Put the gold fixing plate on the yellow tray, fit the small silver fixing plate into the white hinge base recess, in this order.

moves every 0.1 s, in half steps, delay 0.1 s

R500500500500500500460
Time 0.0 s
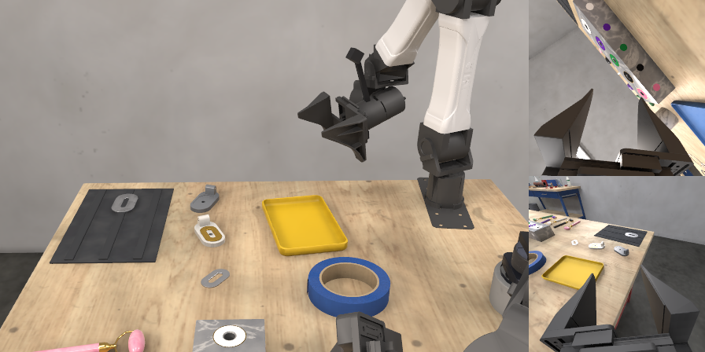C524 R522595511416533457450483585075 L507596340417544534501563422075

R494502492508500498460
R485502481518498493460
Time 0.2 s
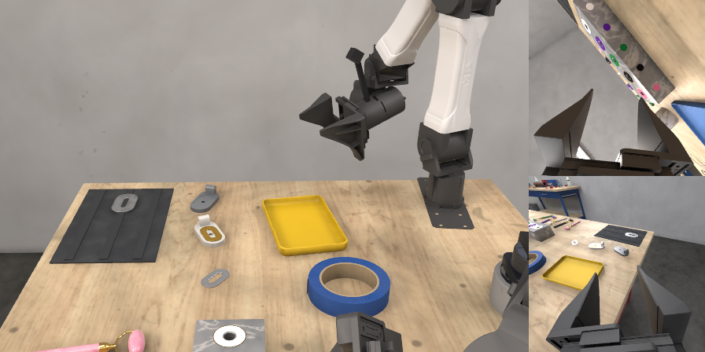C524 R522595511416533457450483585053 L507596340417544534501563422075

R475506469530496489460
R465508463537494487476
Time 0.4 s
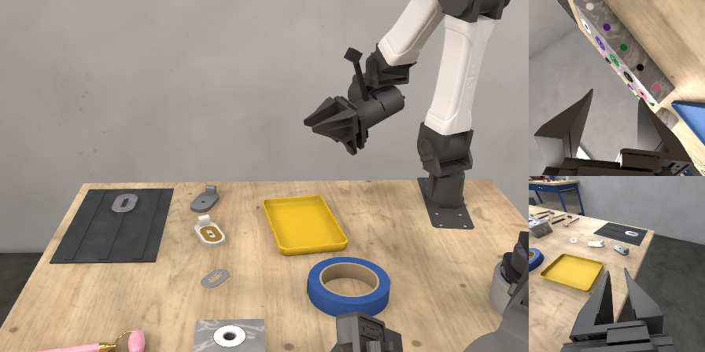C524 R521595509417537459449479584013 L507596340417544534501563422075

R458510462541494486500
R458510462541492486500
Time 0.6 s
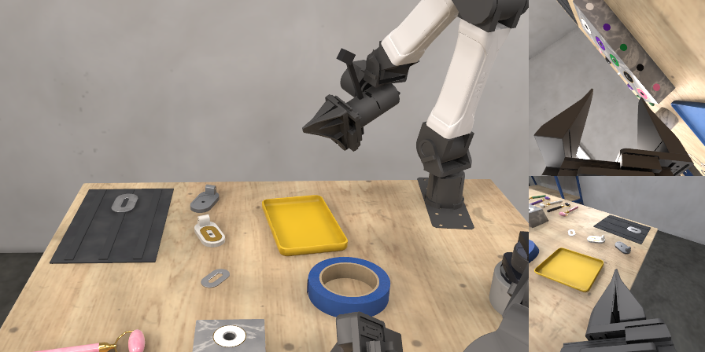C524 R517595506419544462447471580000 L507596340417544534501563422075

R458510462541490484500
R458508458541488484500
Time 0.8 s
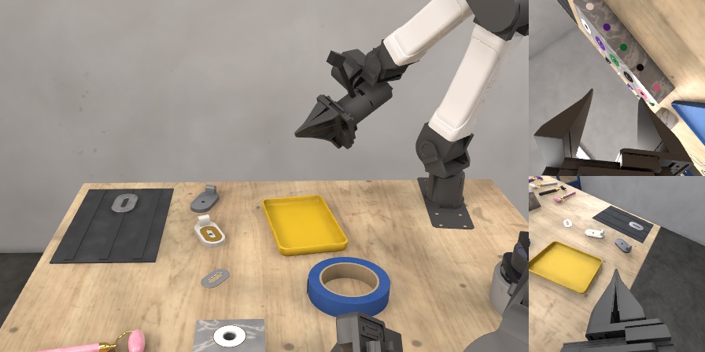C524 R514596503421551466444464575000 L507596340417544534501563422075

R458506456541486484500
R462510449539482482500
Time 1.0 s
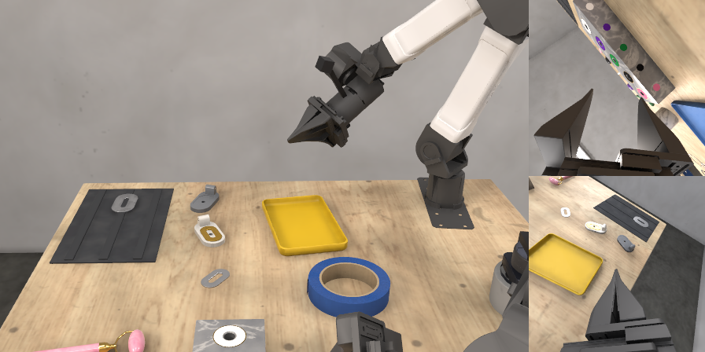C524 R510597499425559469440458568000 L507596340417544534501563422075

R464512447537480481500
R464512447537478481500
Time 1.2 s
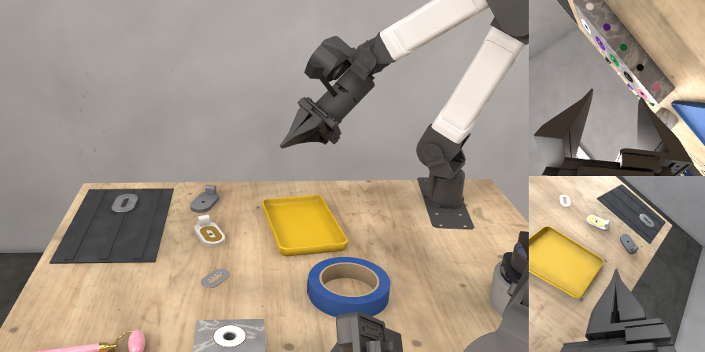C524 R506598494430566473434454560000 L507596340417544534501563422075

R464514447537476479500
R466516449537474479500
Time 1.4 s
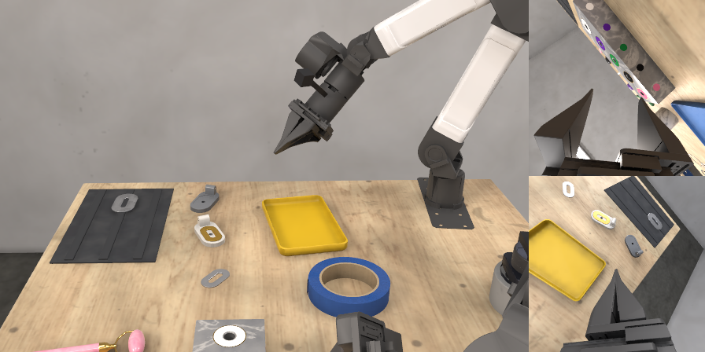C524 R503598490435572477429452551000 L507596340417544534501563422075

R466516451535472477500
R464514449533472477500
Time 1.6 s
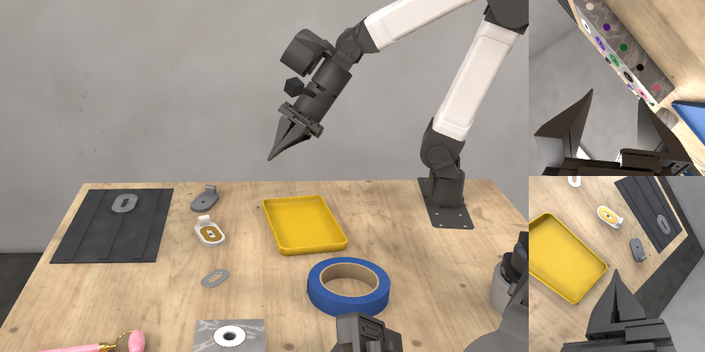C524 R500600486441578480422452540000 L507596340417544534501563422075

R462514449533470477500
R464518449531470477500
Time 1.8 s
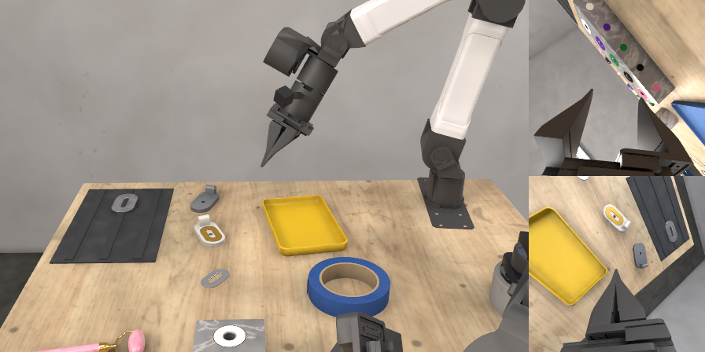C524 R496601482448584484416454530000 L507596340417544534501563422075

R464520451531468477500
R464524453529468475500
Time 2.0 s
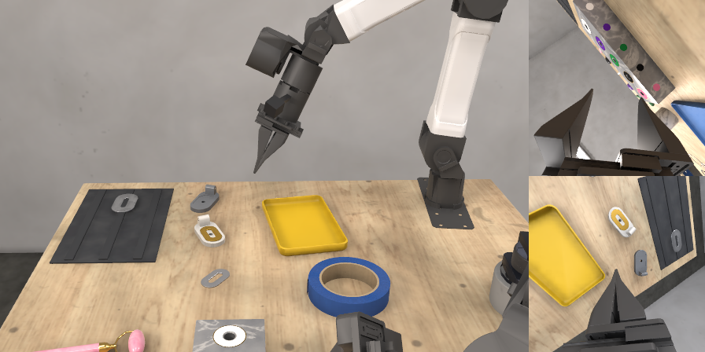C524 R493602477455588487412457518000 L507596340417544534501563422075

R464524455527468473500
R462526455527468471500
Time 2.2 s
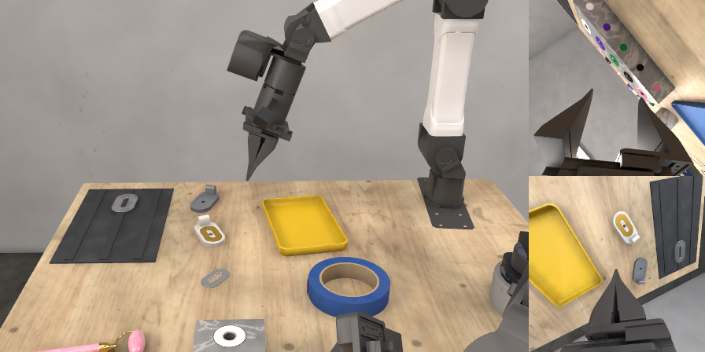C524 R489604474462592491408462506000 L507596340417544534501563422075

R460528456525468471500
R460530456523468471500
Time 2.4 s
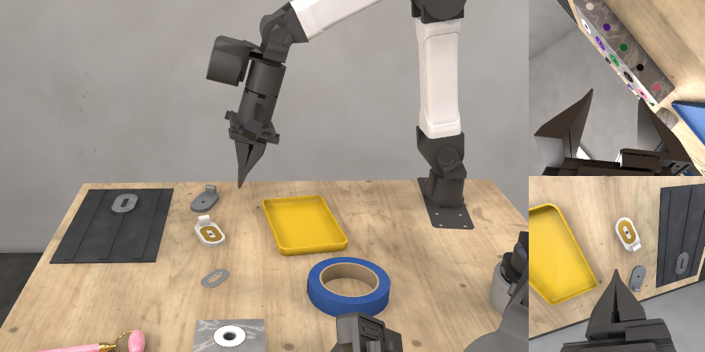C524 R486606470470595495405470495000 L507596340417544534501563422075

R464532457521468471500
R466536461519466469500
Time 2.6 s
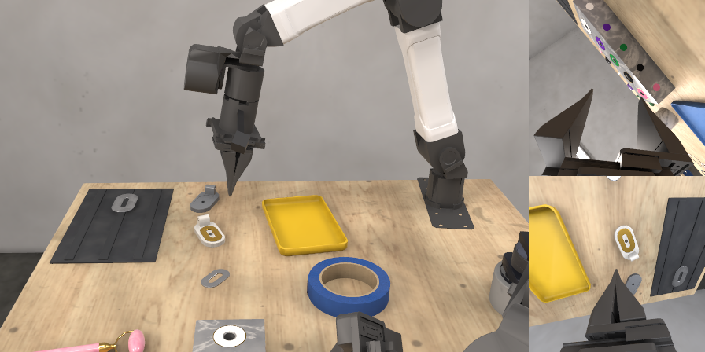C524 R482609466478598499404478485000 L507596340417544534501563422075

R471540475517470469500
R478544497515474473500
